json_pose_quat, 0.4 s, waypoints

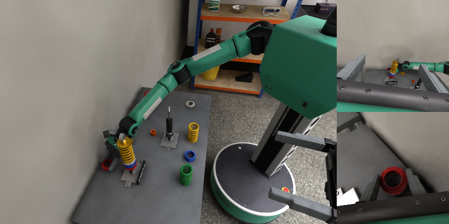R 885 -291 794, 74 22 -64, 28 -96 0, 54. L 622 214 1291, 53 -84 -12, -85 -53 2, 110. Base. Camera 872 259 1584, -37 -61 -70, -85 53 -2
{"right": {"position": [0.885, -0.291, 0.794], "rotation": [0.061, -0.896, -0.130, -0.420], "gripper": 0.054}, "left": {"position": [0.622, 0.214, 1.291], "rotation": [0.328, 0.660, -0.355, 0.576], "gripper": 0.110}, "base": [0.000, 0.000, 0.000]}

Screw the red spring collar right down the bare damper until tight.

{"right": {"position": [0.799, -0.321, 0.928], "rotation": [0.112, -0.874, -0.237, -0.408], "gripper": 0.044}, "left": {"position": [0.621, 0.213, 1.292]}}
